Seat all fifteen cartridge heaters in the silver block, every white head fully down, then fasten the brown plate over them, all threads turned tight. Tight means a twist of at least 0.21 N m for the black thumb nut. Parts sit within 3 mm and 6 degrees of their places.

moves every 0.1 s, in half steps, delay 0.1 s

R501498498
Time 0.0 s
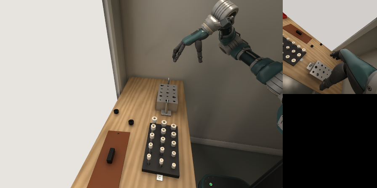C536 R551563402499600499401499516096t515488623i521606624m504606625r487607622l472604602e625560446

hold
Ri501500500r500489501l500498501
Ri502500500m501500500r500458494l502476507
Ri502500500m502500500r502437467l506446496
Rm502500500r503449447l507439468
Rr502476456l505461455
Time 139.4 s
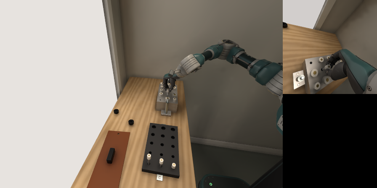C536 R536617418500600500445500583008t515535624i524559625m506556625r489543556l478541551e618567445

R501510498
R501508498
R501508498
R503510497i498491497m500495498
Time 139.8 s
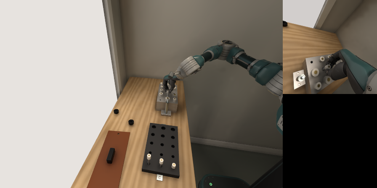C536 R536619418500600500445500583008t515534624i524559625m506556625r489543556l478541551e618567445

R503510497
R503508497
R503508497
R503508497
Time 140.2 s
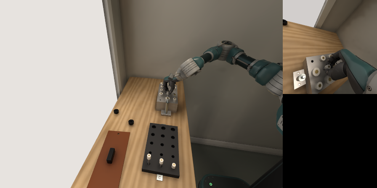C536 R536621418500600500445500583008t515534624i524559625m506556625r489543556l478541551e618568445

R503508497
R503510497
R503510497
R501510498
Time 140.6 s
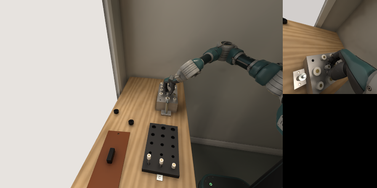C536 R537624418500600500445500583008t515535624i524559625m506556625r489543556l478541551e618569445

R501510498
R503508497
R503506497
hold
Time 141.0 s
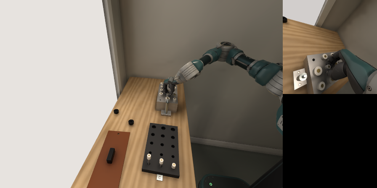C536 R537626418500600500445500583008t515535624i524559625m506556625r489543556l478541551e618570445

hold
hold
Rt500506498i499495498m500497499
R501496496t500499500i500499500m500499500
Ri500501500m500501500
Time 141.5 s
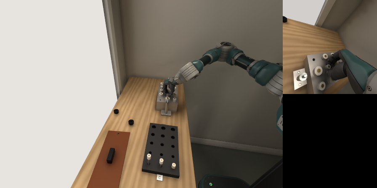C536 R537626418500600500445500583009t515534624i525559625m506557626r489543556l478541551e618570446

R501492498t500499500i500502500m500502500
R501482498t500498500i500502500m500503500
R501470496t500497500i500502500m500503500
R499452488500498500500t500492500i499508499m500511499r500498503l500499503
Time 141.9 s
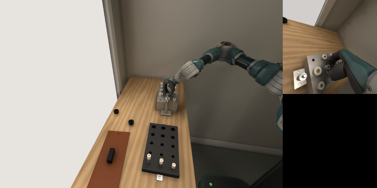C536 R537624418500600500445500583013t515532624i525562626m506559626r489543556l478541551e618569445

R493438475502496499500t500494500m500509499r500499503e487470491
R483442447502492499500i499505500r500498507l501498506
R473458418500490500500t500498500
R467480403500490500500r500500504l500500503
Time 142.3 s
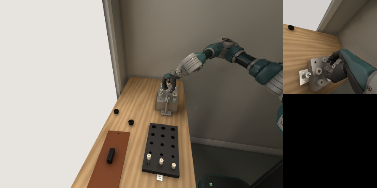C536 R534612410500600500441500581028t515526624i524569625m506569625r490541561l478540556e614564443

R466494401500492500500r500500502l500500502
R468502401500490500500r500500502
R468504401501490502500
R468506399501490502500l501500501
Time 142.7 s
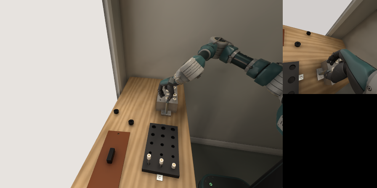C536 R526611389500600500435500576029t515525624i524569625m506569625r490541565l478539559e599560434

R468506399500490500500r500499501e435490439
R468506399498488501500
R468506399498488501500
R468508401500490500500
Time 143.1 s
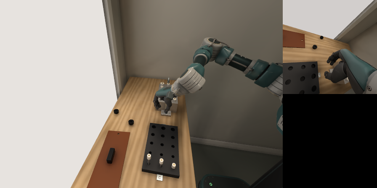C536 R519613368500600500430500571029t515525624i524569625m506569625r490540566l479539559e584558420

R468506401501490502500
R468506399501490502500
R468506399500490500500
R468506399500490500500
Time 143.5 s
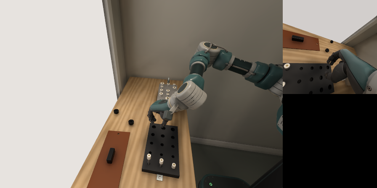C536 R510614344501600500424500565029t515525624i524569625m506569625r490540566l479539559e570559399

R469506403499492502500
R471506411499494502500
R474508422501494502500
R481512439501494502500
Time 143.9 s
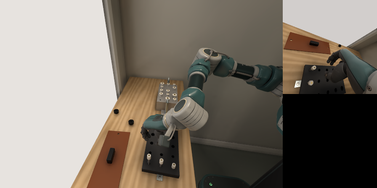C536 R504616326500600500421500561029t515525624i524569625m506569625r490540566l479539559e565561385

R488514458
R497516480500498500500
R500516494
R502510499
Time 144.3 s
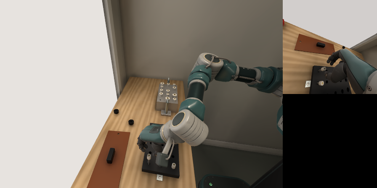C536 R501620319501600501419500559029t515525624i524569625m506569625r490540566l479539559e563563376

hold
hold
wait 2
R502506499t500504500i500495500m500496500
R501514498
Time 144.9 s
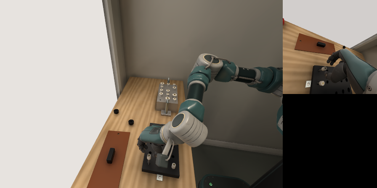C536 R501621319500600500419500559027t515525624i524568626m506568625r490540566l479539559e563564376

R501526498i500495500m500496500
R503530497t500503500i500495500m500496500
R503526497t500503500i500495500m500496500
R501516498i500494500m500496501
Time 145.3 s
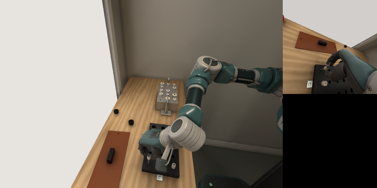C536 R501626319500600500420500559018t515529624i524562626m506563625r490540566l479539559e563566375

Rt500503500i500494499m500496500
Rt500503500i500494500m500495500
Rt500504500i500495500m500494500
Rt500499500i500495500m500495500
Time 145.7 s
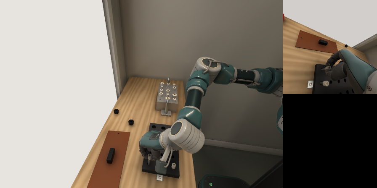C536 R501627319500600500419500559009t515532624i524555626m506558626r490540566l479539559e562567375

Rt500503499i499499499m500499499
Rt501509498i499498499m500498498r500501498l500500499
Rt501515496i499497498m500497497r500500497l501500497
R504500499m500495497
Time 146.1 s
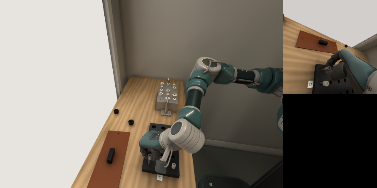C536 R501627319500600500419500559007t515534624i524554625m506558625r490540564l479539558e562567375

Ri499493498m499492497r500500497l501501497
Rr500500497
R502498499l500500498
R502494499i498495498r500500497l500500498
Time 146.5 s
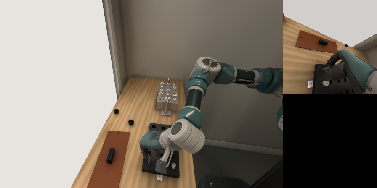C536 R501627319500600500420500559005t515535624i524552625m506557626r490540561l479540555e562567375

R501482498
R501468498t501512496r500501497l500501498
R502450501t500508498i499498499m500495498l500501498
R507436510500504500500r500501498l500501498
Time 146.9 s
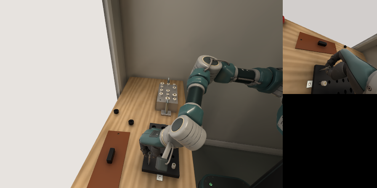C536 R501622319500600500419500559005t515535624i523552625m505557626r490540558l478541553e563565375

R518426534500506500500r500501498
R529426560500508500500l500501499
R536438583500508500500i499496498m500494497r500501499
R542456592500508500500t500509497r500502499
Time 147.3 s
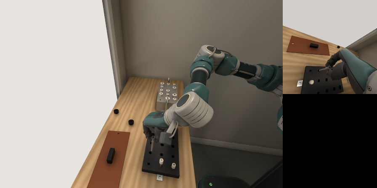C536 R507606331500600500423500563006t515534624i523553625m505557626r490542556l478542551e567555387

R544470598500508500500t500511496m500493496
R546478599499508498500t500512496i499495498m500492496
R546480599499508498500
R546482597502510499500
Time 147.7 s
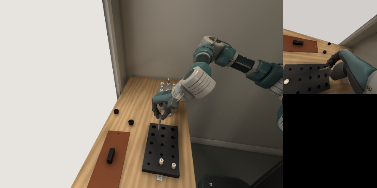C536 R515601350500600500426500567005t515535624i523553625m506557625r490543556l478542551e574553403

R546482597502510499500
R546484599501510498500
R546484599499510498500
R546482597500510500500
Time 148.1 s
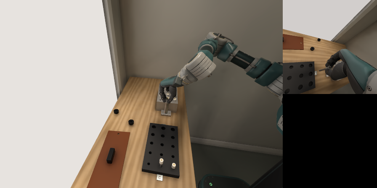C536 R525598372500600500431500573005t515535624i523553625m506557625r490543556l478542551e586552420

R546482597502508499500
R546482599502508499500
R546482599500510500500
R546484599499508498500
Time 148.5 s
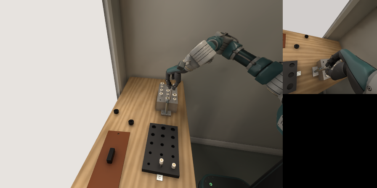C536 R535594394500600500436500577005t515535624i523553625m506557625r490543556l478542551e603555435

R545488600501508498500
R544496598502508499500
R542516590502508499500
R539538578500508500500
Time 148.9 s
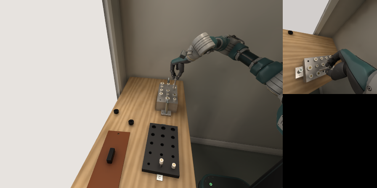C536 R544593416500600500441500581005t515535624i523553625m506557625r490543556l478542551e621560445

R527556551500508500500
R515560525
R504548505502502499500
R501530498i499496499
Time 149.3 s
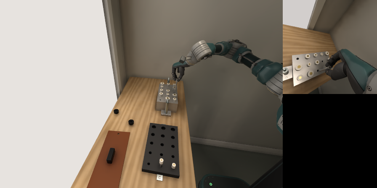C536 R549605426500600500445500583005t515535624i523553625m506557625r490543556l478542551e632568449

R501512498
R503502497
hold
hold
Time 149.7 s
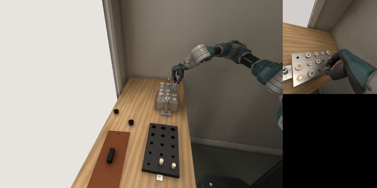C536 R549607426500600500445500583005t515535624i524553625m506557625r490543556l478542551e632569449

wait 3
R498500501
R495502504
R496506501
R499508498
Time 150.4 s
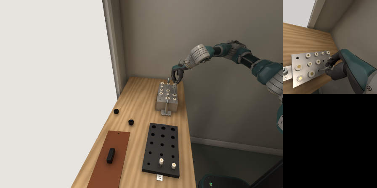C536 R548608427500600500445500583005t515535624i524553625m506557625r490543556l478542551e632569449

R501510498
R503510497
R503510497t499511496
R501510496e504496501
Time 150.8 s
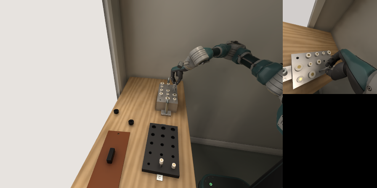C536 R548610427500600500445500583005t515535624i524553625m506557625r490543556l478542551e632570449

R501510496
R500508494
R501510496
R501510496
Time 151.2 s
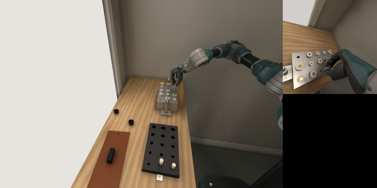C536 R548613426500600500445500583005t514535624i523552625m506557625r490543556l478542551e632569449

R501510498
R501510498
R501510498
R501510498
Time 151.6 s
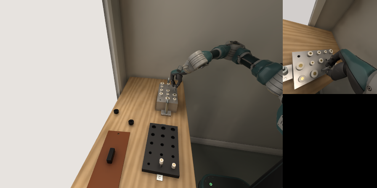C536 R548615426501600500445500583005t514535624i523552625m506557625r490543556l478542551e632570449

R501510498
R501510498
R503510497
R503510497
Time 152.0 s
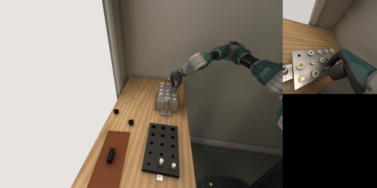C536 R548618426500600500445500583005t514535624i523552625m506557625r490543556l478542551e632571449

R501508498
R501508498
R501510496
R501512496
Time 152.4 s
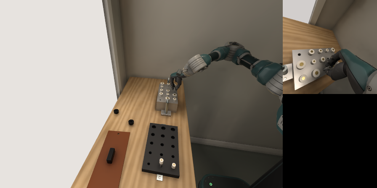C536 R548620426500600500445500583005t514535624i523552625m506557625r490543556l478542551e632571449

R501510498
R501510498
R503510497
R503510497
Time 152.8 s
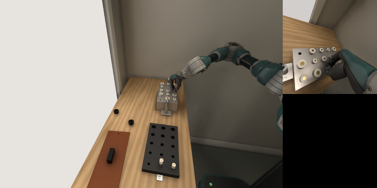C536 R548622426500600500445500584005t514535624i523552625m506557625r490543556l478542551e632572449

R501510498
R501510498
R501510498
R501510498
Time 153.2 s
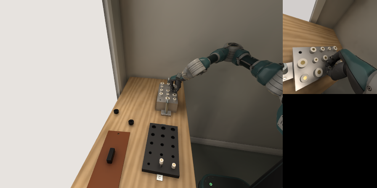C536 R548625426500600500445500583005t514535624i523552625m506557625r490543556l478542551e632572449

hold
hold
Rt500509498i499497499m500493497
R501498498t500503499i500499500m500497499
R501496498t500499500i500501500m500501500
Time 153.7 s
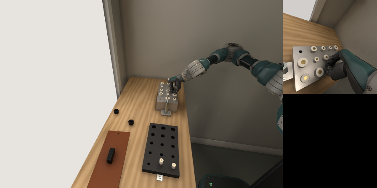C536 R548626426500600500445500583006t514534624i523553625m506558625r490543556l478542551e632573449

R501494498t500499500i500501500m500501500
R501482498t500499500i500502500m500502500
R501466496t500498500i500503500m500502500
R498442484500498500500t500495500i500507500m500505500r500499501l500500501
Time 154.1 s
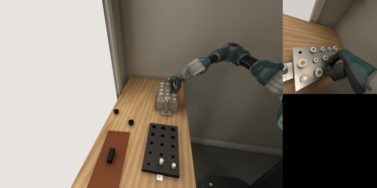C536 R548624426500600500445500584009t514532624i524554625m506560626r490543556l478542551e632572449

R493428467500494500500t501491500i500514500m500509500r500498504l501498503
R483436438500490500500t501493500l501497504e461468488
R475458411500490500500t501497500m501505500r500498506l500499503
R471480396500490500500r500500504l500500502
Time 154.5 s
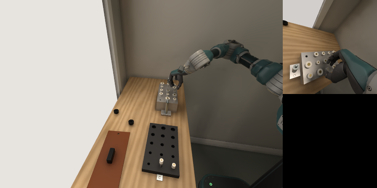C536 R545611417500600500441500581028t515525624i524567625m506568626r490541559l479540554e627568448

R469496390500490500500r500500503l500500502
R469508390500492500500r500500502
R469512390500492500500r500499503l500500502e414480451
R470512392500490500500r500500502
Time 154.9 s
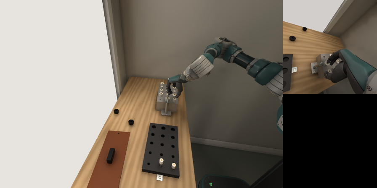C536 R538611394500600500436500576029t515525624i524569625m507569626r490541564l478540556e608562440

R470512392500488500500r500500502l500500502
R470514392498488501500l501499502
R469514390499490502500l501500501
R469514390501490502500l501500501
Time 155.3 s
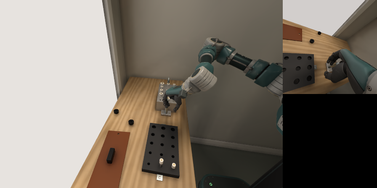C536 R530614368500600500429500570029t515525624i524569625m507569626r490540566l479539559e586560423

R470512392500490500500
R470512392498490501500
R470512392498490501500
R470512392501490502500
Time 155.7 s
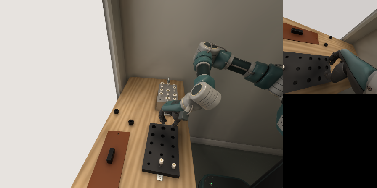C536 R523617347501600500424500565029t515525624i524569625m507569626r490540566l479539559e575560409

R472514392501492502500
R471514398501494502500
R474514408498494501500
R482516428
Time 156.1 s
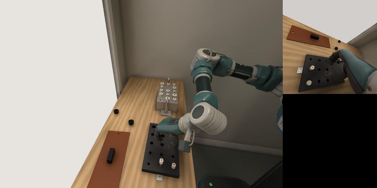C536 R517620325500600501421500561029t515525624i524569625m507569626r490540566l479539559e566562389

R488516449501496502500
R493518475501496502500
R500518492
R502512499
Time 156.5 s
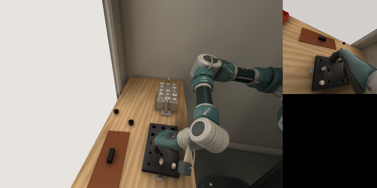C536 R514624316500600500419500559029t515525624i524569625m507569626r490540566l479539559e563565378

hold
hold
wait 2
R502506499t500504500i500495500m500494500
R500514500
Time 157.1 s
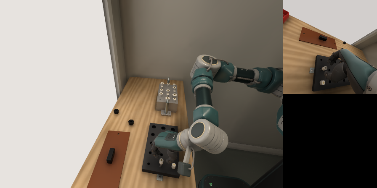C536 R514625316500600500419500559029t515525624i524569625m507569626r490540566l479539559e563566378

R500524500i500495500m500494500
R500530500t500503501i500495500m500494500
R502526499t500503501i500495500m500494500
R501516498t500504500i500495500m500494500
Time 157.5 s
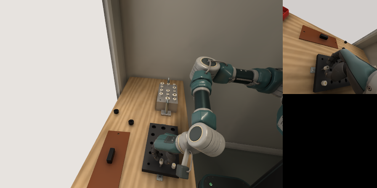C536 R514630316500600500419500559017t515529625i524562626m507561626r490540566l479539559e563569378

R503506497t500506500i500494500m500494500
Rt500506500i500494500m500494500
R502500499t500501500m500499500
Rt500506498i499497499m499497498
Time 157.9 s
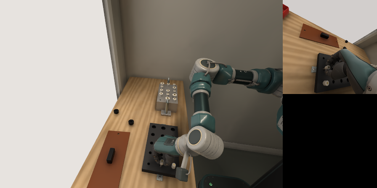C536 R514632316500600500419500559009t515533625i524557626m507556626r490540566l479539559e562569378

Rt501512496i499496498m499495497r500500497l500500498
Rt501514496m499495497
Rt501510497i499495498m500496498l500500497
Rr500500497
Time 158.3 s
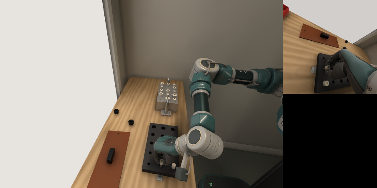C536 R514632316500600500419500559006t515534625i524557626m506554625r490540564l479540558e563569378

Ri498493497l501500498
R501496498r500500497l501501498
R501492498
R502482499t501510497r499500497l500500498
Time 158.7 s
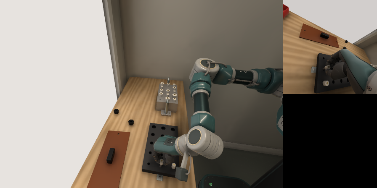C536 R514631316500600500419500559006t515534624i524557625m506554625r491540561l479540555e562569378

R502472501l500500498
R502464508500502500500r500501497l500500498
R503462520500504500500r500501498l500501498
R508464550500506500500t501511496
